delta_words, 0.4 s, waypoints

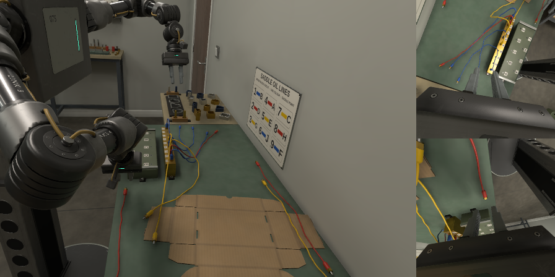R -224 517 721, -11 87 49, -98 -1 -20, 27. L -111 312 1182, 15 91 -38, -93 1 -36, 27. Base. Camera 1496, 4 44 90, 100 -9 0

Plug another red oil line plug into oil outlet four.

R left 4 down 64 away 7 tipaway 15 ccw 1 tipleft 3 L right 0 B500500500
